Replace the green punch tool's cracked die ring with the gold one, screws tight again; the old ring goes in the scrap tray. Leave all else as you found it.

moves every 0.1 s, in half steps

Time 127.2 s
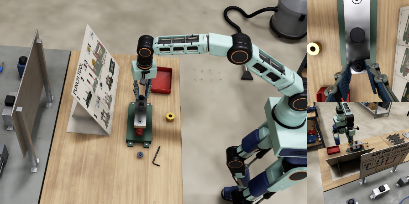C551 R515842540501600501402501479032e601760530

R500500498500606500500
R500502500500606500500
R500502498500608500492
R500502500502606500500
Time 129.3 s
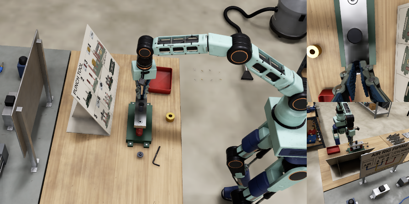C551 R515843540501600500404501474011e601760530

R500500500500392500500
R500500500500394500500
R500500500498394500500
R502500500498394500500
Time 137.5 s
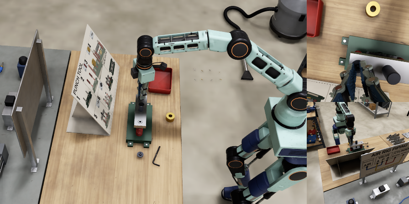C551 R515842540501600501549500413011e601761538

R500500502498392500500e500506524
R500500502498394500500
R500500502498392500500
R500500500500392500500
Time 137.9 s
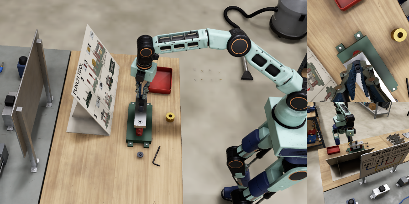C551 R515842540501600500597499475011e601763542

R500502500500394500500
R500502500498394500500
R500502502498394500500
R500502500498392500500
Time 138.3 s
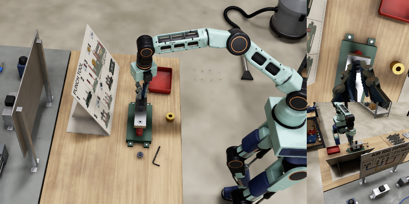C551 R515842540501600500585499552011e601764545

R500502500500392500500
R500502500500400500500
R500502500498438500500
hold
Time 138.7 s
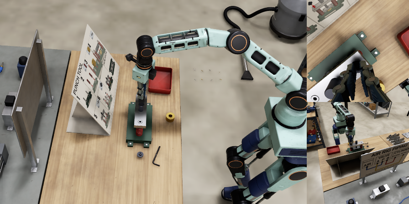C551 R515842540501600500543500590011e601765547

hold
R500502500500500500500
R500502500500500500510
R500502500500500500509
hold
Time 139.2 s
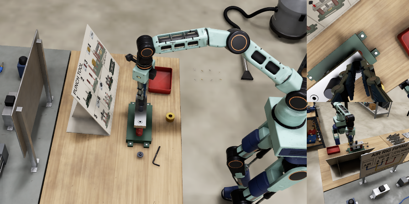C551 R515843540501600500543500590019e601765547

hold
R500498500500508500512e498504502
R500498500500546500500e498502500
R500498500502584500500
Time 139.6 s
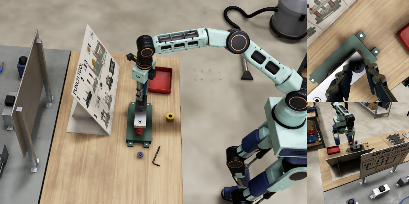C551 R515842540501600500555500583032e601766548

R500496498502602500500
R500498498500606500500
R500498502500608500500
R500498502502608500500
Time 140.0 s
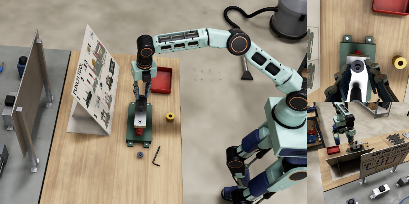C551 R515842540501600500596499529032e602764544

R500500500502606500500
R500502498500606500500
R500500500500606500500
R500498500500606500500
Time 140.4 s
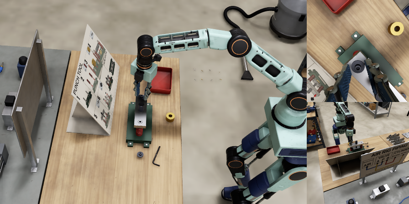C551 R515842540501600500582500443032e602762541

R500500500502606500500
R500500500502608498500
R500500500500606500500
R500500500500606500500e501496492
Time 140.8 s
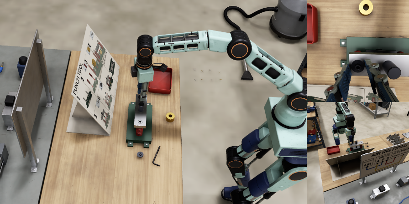C551 R515842540501600500516500401032e601761537

R500500502500608500500
R500500500500606500500
R500500500502608500500
R500498500502606500500
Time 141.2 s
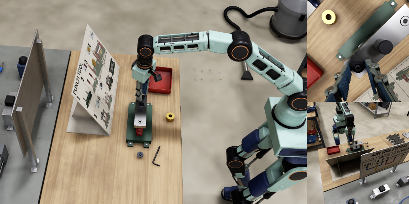C551 R515842540501600500439501421032e601760534

R500500500500606500500
R500500500500606500500
R500500500500606498500
R500500500502606498500
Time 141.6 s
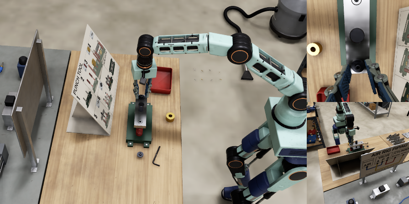C551 R515842540501600500401501488032e601760530

R500502500502606500500
R500502500502608500492
R500502502500608500500
R500502500500598500500
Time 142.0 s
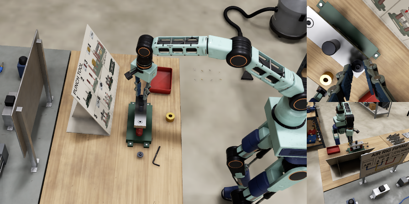C551 R515842540501600500423501564024e600760526

R500500500502560500500
R500500500502520500500
hold
R500500502500500500476
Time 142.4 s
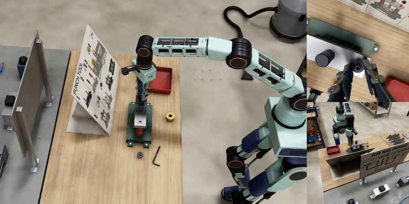C551 R515842540501600500443500582024e600761525

hold
hold
hold
hold
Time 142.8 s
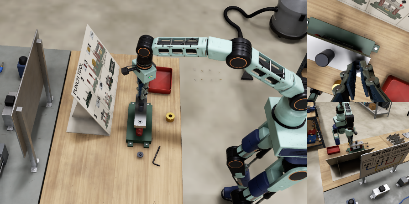C551 R515842540501600500443500582011e600761525

hold
R498500500500456500500
R498500500498410500500e506498521
R500500500498394502500
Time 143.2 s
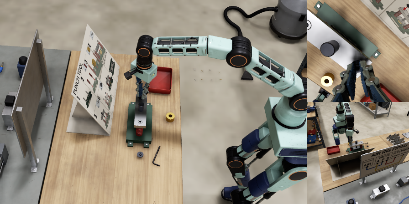C551 R515842540501600500414501551011e600760527

R500500500498394500500
R500500500498392500500
R500500500498392500500
R500500500498394500500
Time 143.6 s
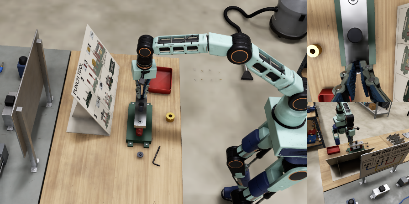C551 R515842540500600500401501483011e601760530

R500500500500394500500
R502500500500392500500
R502500500498394500500
R502500500498394498500
